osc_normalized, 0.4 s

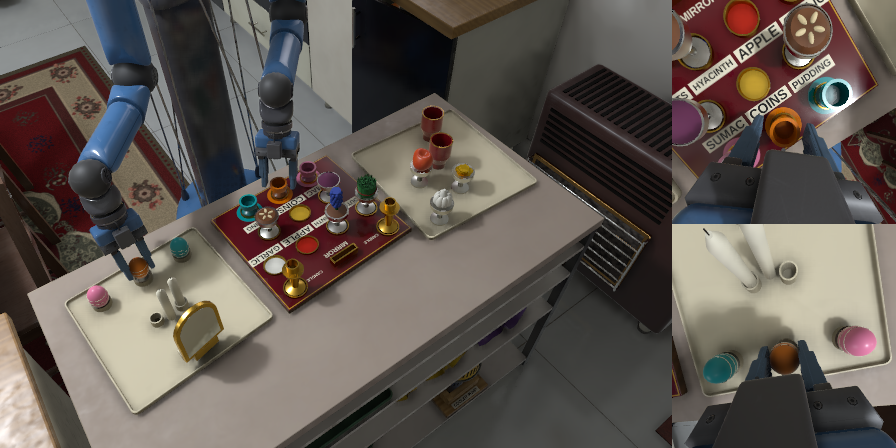R 400 -430 49, 34 -1 -94, -1 -100 0, 39. L 391 -57 59, 24 -24 -94, -71 -71 0, 57. Base. Camera 1229 -520 1029, -51 38 -77, 62 78 -2

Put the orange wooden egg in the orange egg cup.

[-0.002, 0.275, 0.293, 0.000, 0.000, 0.000, 0.27, 0.233, 0.188, 0.326, 0.007, 0.010, 0.156, -0.48, 0.000, 0.000, 0.000]
